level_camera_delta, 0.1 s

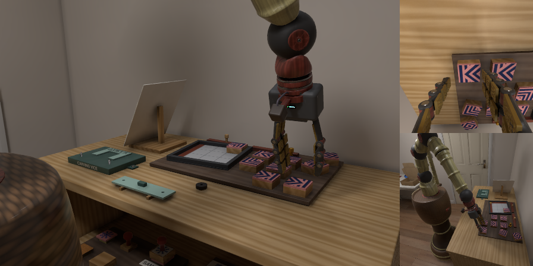R 212 234 666, 19 94 27, -82 0 58, 60. Base. Camera 319, 0 24 97, 100 1 0

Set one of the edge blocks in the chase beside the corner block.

R499500500500500500500 B500500500
